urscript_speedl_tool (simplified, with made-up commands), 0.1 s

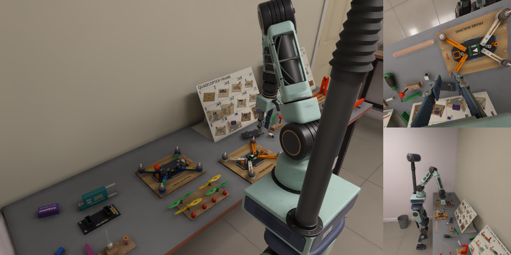R 330 701 1129, 3 99 16, -79 12 -60, 35. Base. Camera 833, -1 53 85, 100 1 0

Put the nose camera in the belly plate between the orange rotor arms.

speedl(in_tool([-0.069, -0.238, 0.071, -0.21, 0.17, 0.12]), a=5)
rq_move(190)
set_base([0.000, 0.000, 0.00])
